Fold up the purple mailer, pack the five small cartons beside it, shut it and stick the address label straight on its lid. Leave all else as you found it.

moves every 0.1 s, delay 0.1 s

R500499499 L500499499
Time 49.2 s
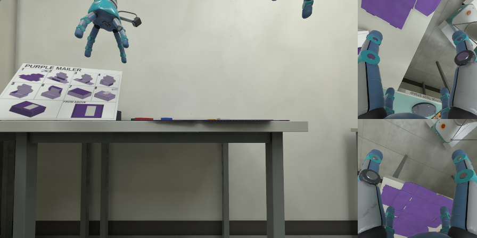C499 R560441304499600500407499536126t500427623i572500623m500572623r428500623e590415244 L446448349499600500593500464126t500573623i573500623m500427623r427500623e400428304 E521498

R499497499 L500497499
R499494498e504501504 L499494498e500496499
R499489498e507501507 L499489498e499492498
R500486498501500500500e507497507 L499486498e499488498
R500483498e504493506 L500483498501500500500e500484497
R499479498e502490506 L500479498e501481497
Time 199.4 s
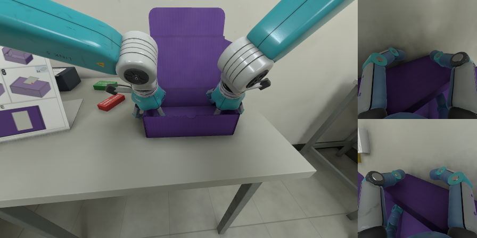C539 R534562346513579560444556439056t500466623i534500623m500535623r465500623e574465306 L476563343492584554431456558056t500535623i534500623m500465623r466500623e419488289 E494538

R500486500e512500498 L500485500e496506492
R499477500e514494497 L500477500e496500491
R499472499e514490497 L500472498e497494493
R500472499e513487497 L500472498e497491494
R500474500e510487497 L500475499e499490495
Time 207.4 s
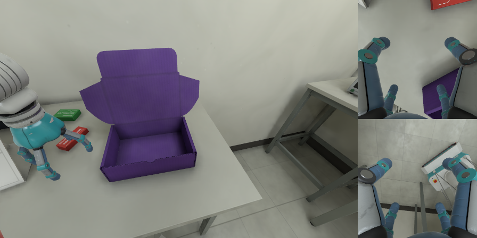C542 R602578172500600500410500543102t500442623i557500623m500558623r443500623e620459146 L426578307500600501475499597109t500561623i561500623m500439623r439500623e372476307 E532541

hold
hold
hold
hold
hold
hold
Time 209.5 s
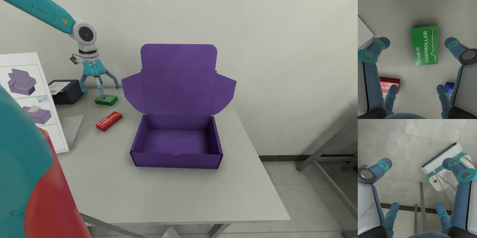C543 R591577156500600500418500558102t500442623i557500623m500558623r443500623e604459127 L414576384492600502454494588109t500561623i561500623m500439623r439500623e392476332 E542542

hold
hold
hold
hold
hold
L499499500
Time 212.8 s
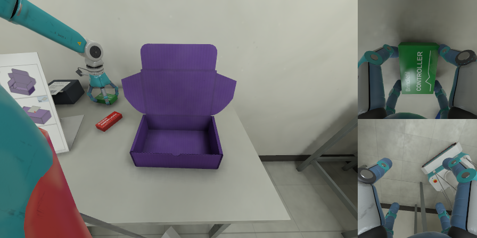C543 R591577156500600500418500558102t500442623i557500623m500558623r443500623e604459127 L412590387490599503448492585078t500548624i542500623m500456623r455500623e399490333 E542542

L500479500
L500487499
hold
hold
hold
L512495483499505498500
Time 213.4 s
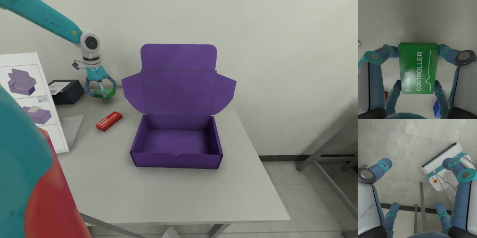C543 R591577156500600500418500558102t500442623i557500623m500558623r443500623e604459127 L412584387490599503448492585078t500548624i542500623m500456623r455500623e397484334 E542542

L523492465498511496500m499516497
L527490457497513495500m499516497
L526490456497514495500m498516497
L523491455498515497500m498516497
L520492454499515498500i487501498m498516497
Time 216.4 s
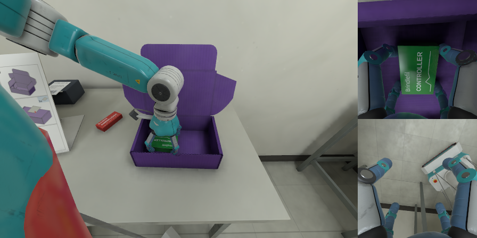C543 R591577156500600500418500558102t500442623i557500623m500558623r443500623e604459127 L486592321490599502437492577081t500549624i544500623m500454623r453500623e425512334 E542542

Lt500509500i512500500m500489500r491500500
Lt500507500i510500500m500487500
Lt500502500m500487500r495500500
Li502500500m500489500r499500500
Lm500491499
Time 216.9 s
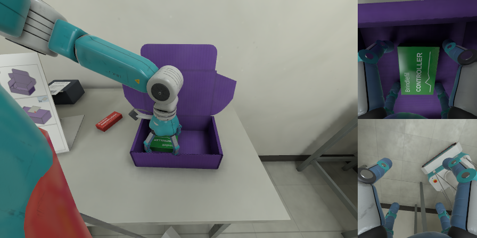C543 R591577156500600500418500558102t500442623i557500623m500558623r443500623e604459127 L486592321490599502436492577098t500557624i555500623m500446623r444500623e425512334 E542542

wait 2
L500500499m500497500
Lm500499500
hold
Lm500501500
L500496499
L500477499m500502501
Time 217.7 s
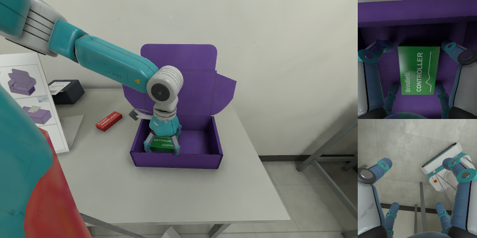C543 R591577156500600500418500558102t500442623i557500623m500558623r443500623e604459127 L486592321490599502436492577102t500556624i555500623m500440623r444500623e425512334 E542542

L500456500t500497500i496500500m500505501r504500500e496478512
L497446501501501500500t500496499i495500500m500506500r505500500e493471514
L491450501500502499500m500505500e486471511
L473467503499504497500t500498500m500505500e467471503
L456487505499506495500t500502500i498500500m500502500r502500500e450468495
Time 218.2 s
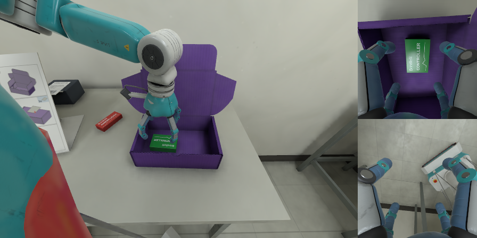C543 R591577156500600500418500558102t500442623i557500623m500558623r443500623e604459127 L484572321491600502437492578093t500552623i551500623m500446623r448500623e421501339 E542542

L447498507499508494500t500496500i490500500m500510500r511500500
L446502508499509494500t500498500i499500500m500502500r501500500
L447505511499511495500t500494500i494500500m500508500r506500500
L449507514499513496500t500501500i505500500m500497500r495500500
L450510519500515498500i504500500
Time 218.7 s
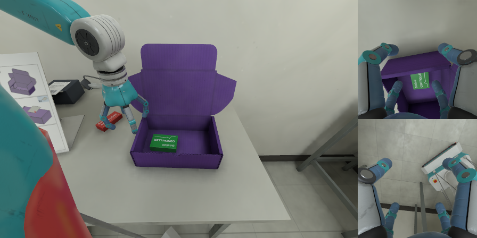C543 R591577156500600500418500558102t500442623i557500623m500558623r443500623e604459127 L459570325501600501449500586083t500549623i546500623m500453623r454500623e395482333 E542542

L452512522501515499500t500502500
L457512527500514500500
L462509533500511501500
L472503542500505502500
L482499544500499503500
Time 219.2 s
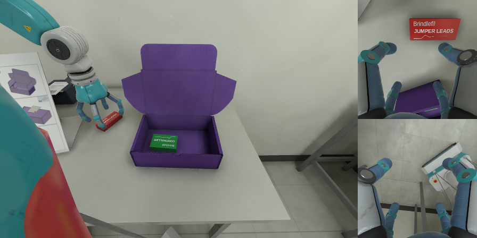C543 R591577156500600500418500558102t500442623i557500623m500558623r443500623e604459127 L434576339503600500472501596087t500550623i550500623m500450623r450500623e386468327 E542542

L492497530
hold
hold
hold
hold
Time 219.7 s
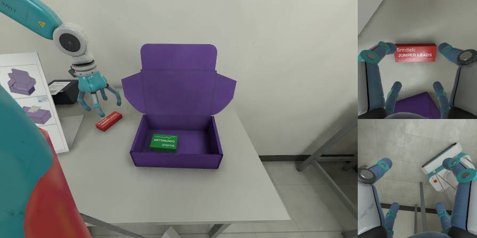C543 R591577156500600500418500558102t500442623i557500623m500558623r443500623e604459127 L430576351501600500472500596087t500550623i550500623m500450623r450500623e387468328 E542542

hold
L499512498500499501500
L498525497e507519506
L498528497500499500500e507522505
L499524500
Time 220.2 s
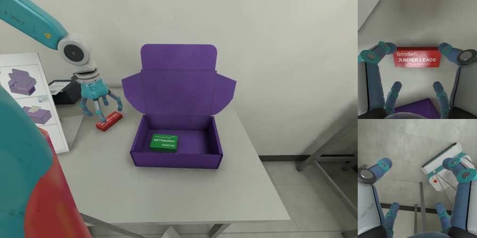C543 R591577156500600500418500558102t500442623i557500623m500558623r443500623e604459127 L429583350500600500471500596087t500550623i550500623m500450623r450500623e388472329 E542542

L499522499500499500500
L499519499
L500510500
L500503500
hold
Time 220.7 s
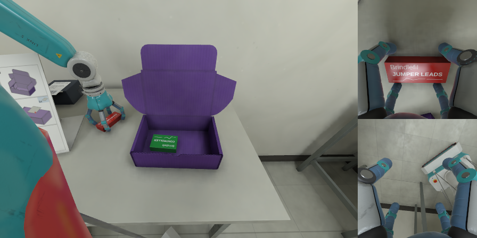C543 R591578156500600500418500558102t500442623i557500623m500558623r443500623e604460127 L429593350500600500470500595087t500550623i550500623m500450623r450500623e390482329 E542542

Lt500495500i496500500m500504500r504500500
Lt500487500i488500500m500512500r512500500
Li488500500m500512500r512500500
Lt500488500i488500500m500512500r512500500
Lt500490500i488500500m500512500r512500500
Lt500497499i495500499m500505499r505500499
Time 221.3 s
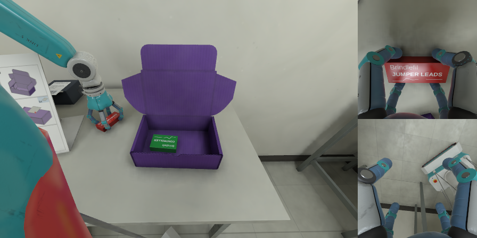C543 R591578156500600500418500558102t500442623i557500623m500558623r443500623e604459127 L429593350500600500470500595063t500537623i539500623m500461623r461500623e390482329 E542542

Lt500493498i490500497m500510497r511500497
Lt500489496i484500495m500516495r517500495
L500497500
L500490500
L500482500
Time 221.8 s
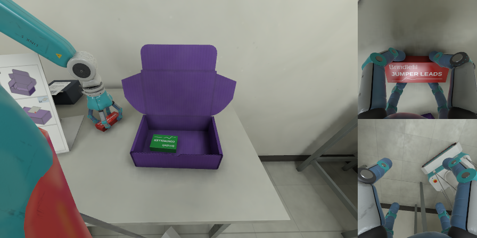C543 R591578156500600500418500558102t500442623i557500623m500558623r443500623e604459127 L429593350500600500470500595054t500533622i534500623m500466622r465500623e390481329 E542542

L500479499
L500480499
L500487500
hold
hold
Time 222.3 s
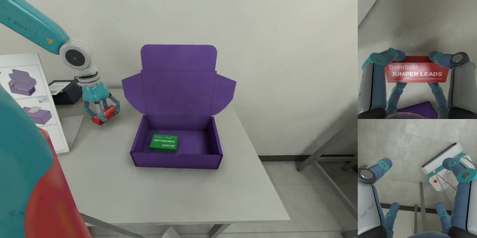C543 R591578156500600500418500558102t500442623i557500623m500558623r443500623e604459127 L429584350500600500470500595054t500533622i534500623m500466622r465500623e388474329 E542542

hold
L511490482500500499500
L522482464500500498500
L529478457500498498500
L532479461500495499500
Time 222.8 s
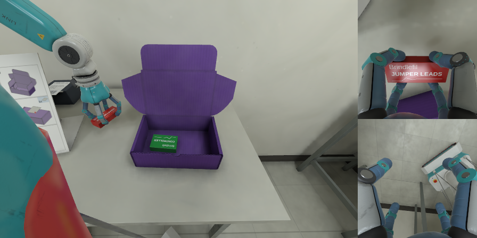C543 R591578156500600500418500558102t500442623i557500623m500558623r443500623e604459127 L435579341502600500469500595054t500533622i534500623m500466622r465500623e388472328 E542542

L536480467500490500500
L540481473501486500500
L546484479501484500500e519525513
L550489484500484500500e528533516
L552495488499486501500e534539516
